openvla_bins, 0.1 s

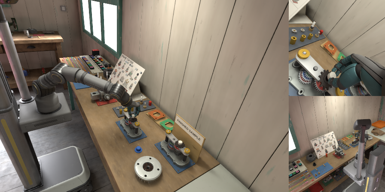R -65 111 974, -8 86 51, 86 -20 48, 14, tips 13 25 105, 20 52 105, 6 51 105. Base. Camera 726, 8 -86 -51

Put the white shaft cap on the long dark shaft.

128 128 128 129 129 127 0 128 128 128 128 128 128 128 128 128 128 128 128
